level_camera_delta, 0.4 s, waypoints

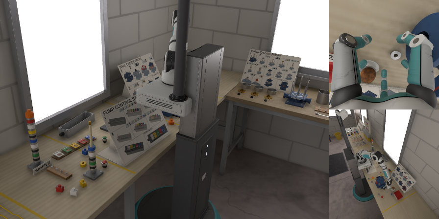R 128 925 2136, 0 100 0, -95 0 -31, 99, tips 0 -58 147, 55 -18 147, 34 47 146, -34 47 147, -55 -18 147. Base. Camera 1744, 2 43 90, 100 -4 0

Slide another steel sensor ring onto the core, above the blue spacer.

R497523496500500500501t500500500i500500500m500500500r500500500l500500500
